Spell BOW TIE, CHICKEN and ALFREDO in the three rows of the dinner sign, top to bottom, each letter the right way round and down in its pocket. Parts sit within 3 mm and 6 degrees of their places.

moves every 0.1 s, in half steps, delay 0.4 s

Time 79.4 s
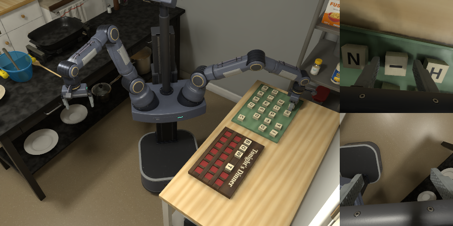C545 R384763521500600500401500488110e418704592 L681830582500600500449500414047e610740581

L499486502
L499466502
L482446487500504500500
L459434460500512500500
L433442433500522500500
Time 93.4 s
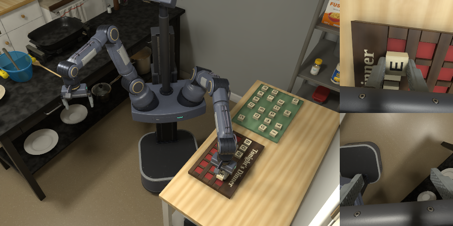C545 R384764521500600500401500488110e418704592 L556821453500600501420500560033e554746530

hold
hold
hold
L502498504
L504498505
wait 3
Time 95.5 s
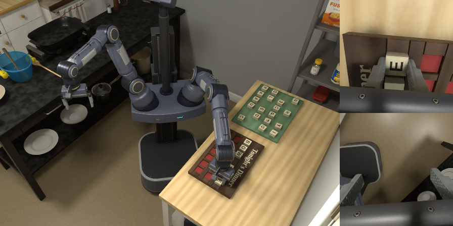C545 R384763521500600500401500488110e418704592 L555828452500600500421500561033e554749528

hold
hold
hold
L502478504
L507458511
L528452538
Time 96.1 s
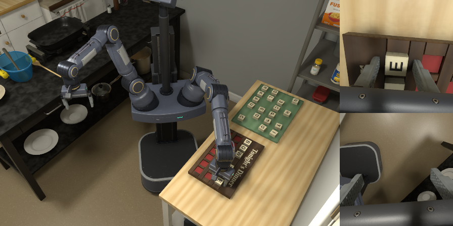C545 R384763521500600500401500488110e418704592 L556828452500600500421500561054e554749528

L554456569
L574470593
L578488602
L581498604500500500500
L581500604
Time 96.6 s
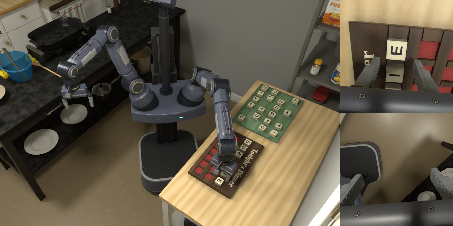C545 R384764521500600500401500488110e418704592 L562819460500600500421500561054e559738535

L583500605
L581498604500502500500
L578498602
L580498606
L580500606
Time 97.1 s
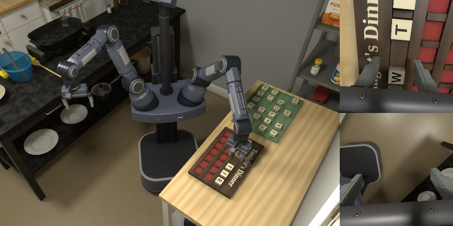C545 R384763521500600500401500488110e418704592 L581818485500600500421500561054e569724551

L581500604
L578498602
L580498603
L580498606500502500500
L580500606
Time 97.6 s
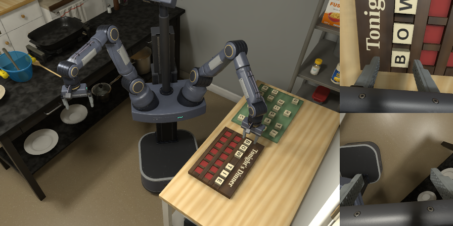C545 R384763521500600500401500488110e418704592 L604818512500600499421501562054e578716571

L578500602
L581498604
L580498603
L578498602
L576500601501502498500
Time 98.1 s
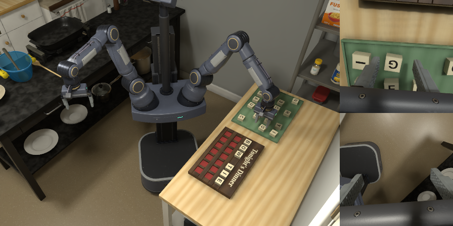C545 R384763521500600500401500488110e418704592 L625818540500600499422500562054e582713585

L572502596
L562510583
L551518569
L532522543
L515522521
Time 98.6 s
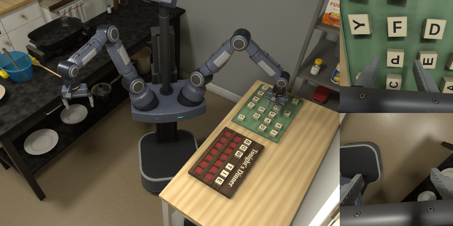C545 R384763521500600500401500488110e418704592 L647818567500600499422500563054e587715591

L505514510
L501504503
hold
hold
hold
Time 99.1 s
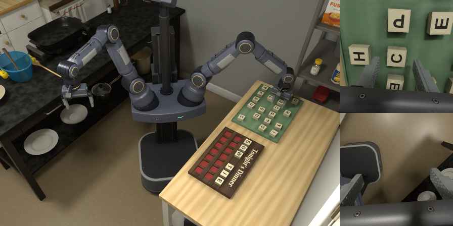C545 R384763521500600500401500488110e418704592 L658824580500600500423500563054e595720592

hold
L497498501
L496498500
hold
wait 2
L500516500
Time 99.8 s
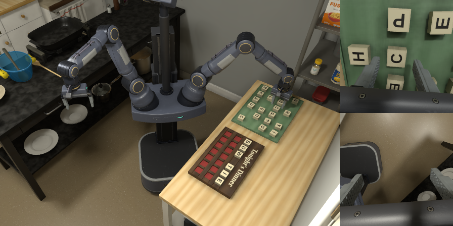C545 R384763521500600500401500488110e418704592 L657824580500600500422500563054e595720592

L502532501
L501532503
L499522502
L497510501500500500500
hold
hold
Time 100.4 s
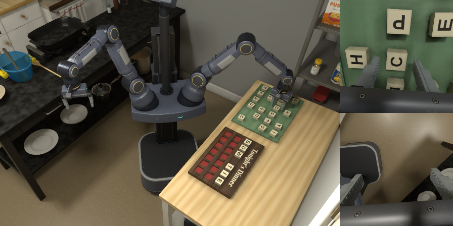C545 R384763521500600500401500488110e418704592 L657827579500600500422500563054e596721591

L499498502500500500470
hold
hold
hold
hold
hold
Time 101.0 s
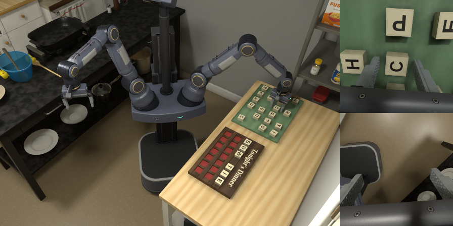C545 R384763521500600500401500488110e418704592 L657830579500600500422500563053e597723591

L499496502
L499478502
L495458497
L473440479
L446434455
L422454433
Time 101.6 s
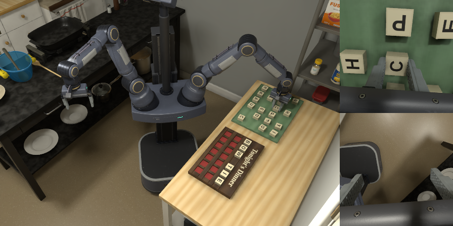C545 R384763521500600500401500488110e418704592 L657830579500600500422500563033e597723591

L406482421500498500500
L403496417
L400498415501498503500
L400498415
L402500416
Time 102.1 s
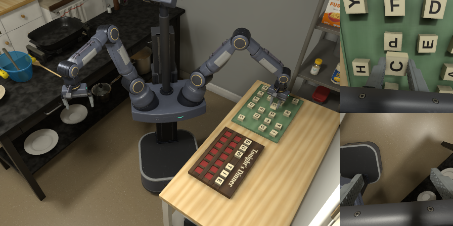C545 R384763521500600500401500488110e418704592 L644817568501600500422501563033e584713594

L402500416
L400498415499498502500
L402498419
L407502422
L422512433500498500500
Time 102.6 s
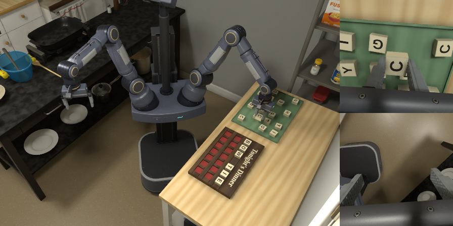C545 R384763521500600500401500488110e418704592 L620817548500600500422500562033e579710593

L438520448e490508452
L460524466
L480524483
L493514496
L499504502
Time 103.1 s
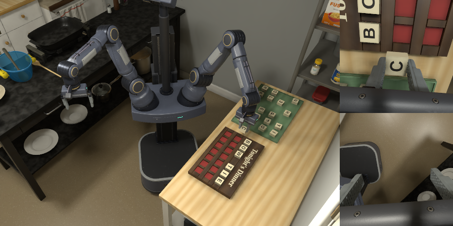C545 R384763521500600500401500488110e418704592 L595818526500600501421500561033e577711584

hold
hold
hold
hold
hold
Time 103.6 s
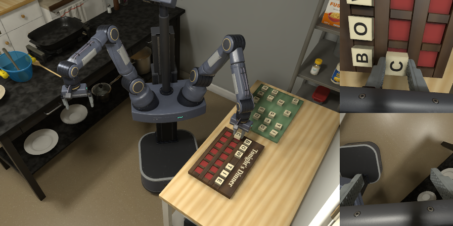C545 R384763521500600500401500488110e418704592 L589823521500600500420500561033e576712578

L501500503
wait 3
L499510502
L499520502
L499524502
L499520502498500499500
hold
L501502503
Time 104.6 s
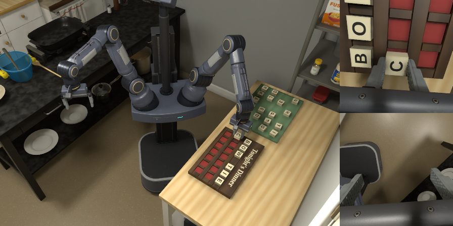C545 R384763521500600500401500488110e418704592 L589824521500600501421500561033e576712577

hold
hold
L502500501500500500521
hold
hold
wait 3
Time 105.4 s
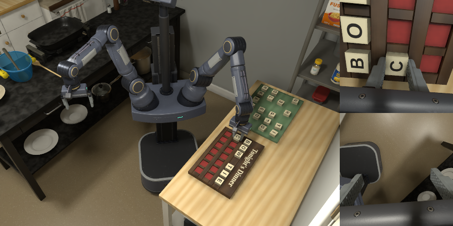C545 R384763521500600500401500488110e418704592 L589828521500600500421500561033e577714575

hold
hold
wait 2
L502478504
L509458508
L540452527
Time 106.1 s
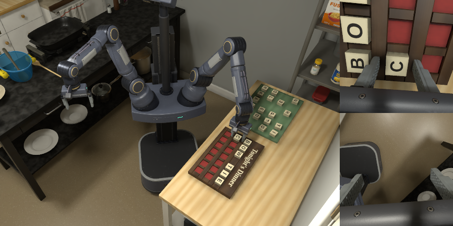C545 R384763521500600500401500488110e418704592 L589828521500600500421500561054e577714575

L577460547
L602474563
L609492567
L616498571
L617500572
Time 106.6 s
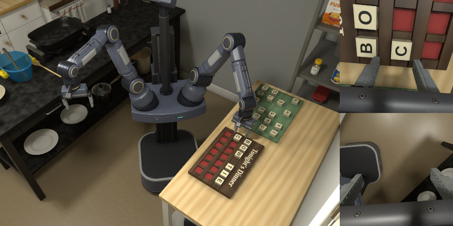C545 R384763521500600500401500488110e418704592 L598819526500600500421500561054e577711584

L615500573
L613500572
L612498569
L616500571
L611500568
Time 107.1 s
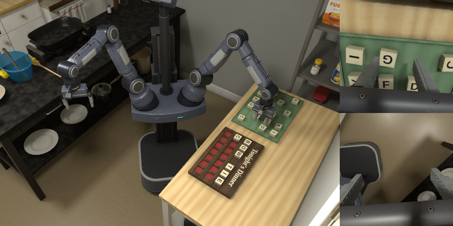C545 R384763521500600500401500488110e418704592 L626818543500600500420500561054e582712588

L602500563
L593508559
L574518548
L548524532
L522522514
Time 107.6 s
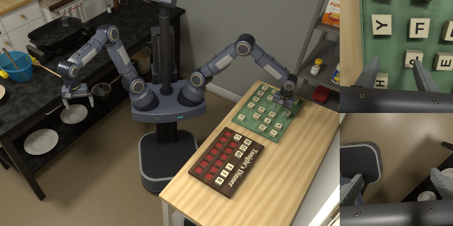C545 R384763521500600500401500488110e418704592 L659818562499600500420500561054e596722587

L507514507501498498500
hold
hold
hold
hold
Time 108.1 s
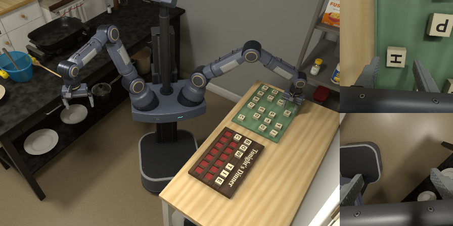C545 R384763521500600500401500488110e418704592 L671823569499600500420500561054e603729586

hold
L497498501
L497496501
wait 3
L499518502
L499534502
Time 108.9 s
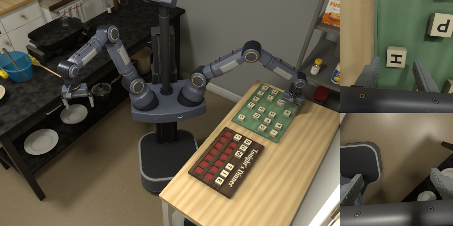C545 R384763521500600500401500488110e418704592 L671824569500600500420500560054e603730586

L499534502
L499522502
L497510501
hold
hold
